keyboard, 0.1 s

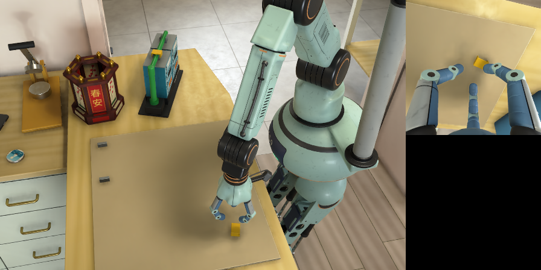R 86 971 688, 1 100 1, -15 1 -99, 44, tips 0 -30 147, 26 15 146, -26 15 147. Base. Camera 1046, 0 70 71, 100 -1 0

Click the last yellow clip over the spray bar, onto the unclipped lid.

> d2 f5 s5 q1
